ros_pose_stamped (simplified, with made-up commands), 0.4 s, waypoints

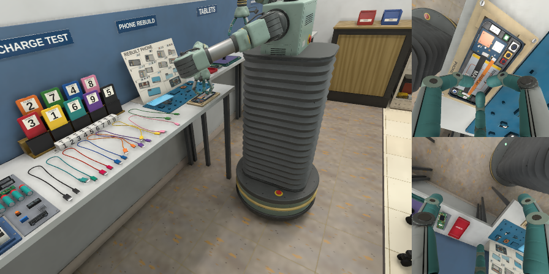R 380 -247 1081, 0 0 -100, 0 100 0, 142, tips 0 -82 147, 71 41 147, -71 41 147. L 407 202 827, 0 0 -100, 51 86 0, 26, tips 0 21 133, 18 -11 132, -18 -11 132. Base. Camera -298 1200 1310, 49 -68 -54, -84 -54 -8
right_pose: {position: {x: 0.3798, y: -0.2465, z: 1.0814}, orientation: {x: 0.000, y: -1.000, z: 0.000, w: 0.001}}
right_gripper: {position: 0.1421}
right_thumb: {thumb_x: 0.0000, thumb_y: -0.0818, thumb_z: 0.1467}
right_index: {index_x: 0.0707, index_y: 0.0408, index_z: 0.1467}
right_middle: {middle_x: -0.0707, middle_y: 0.0408, middle_z: 0.1467}
left_pose: {position: {x: 0.4074, y: 0.2024, z: 0.8272}, orientation: {x: -0.266, y: -0.964, z: -0.001, w: 0.000}}
left_gripper: {position: 0.0261}
left_thumb: {thumb_x: 0.0000, thumb_y: 0.0209, thumb_z: 0.1328}
left_index: {index_x: 0.0183, index_y: -0.0106, index_z: 0.1324}
left_middle: {middle_x: -0.0182, middle_y: -0.0106, middle_z: 0.1324}
base: {forward: 0.0000, left: 0.0000, turn_left: 0.000}

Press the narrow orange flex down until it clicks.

right_pose: {position: {x: 0.3796, y: -0.2464, z: 1.0816}, orientation: {x: 0.000, y: -1.000, z: 0.000, w: 0.001}}
left_pose: {position: {x: 0.4074, y: 0.2031, z: 0.8366}, orientation: {x: -0.266, y: -0.964, z: -0.001, w: 0.000}}
left_gripper: {position: 0.0265}
left_thumb: {thumb_x: 0.0000, thumb_y: 0.0211, thumb_z: 0.1337}
left_index: {index_x: 0.0183, index_y: -0.0105, index_z: 0.1322}
left_middle: {middle_x: -0.0180, middle_y: -0.0101, middle_z: 0.1331}
base: {forward: 0.0000, left: 0.0001, turn_left: 0.000}
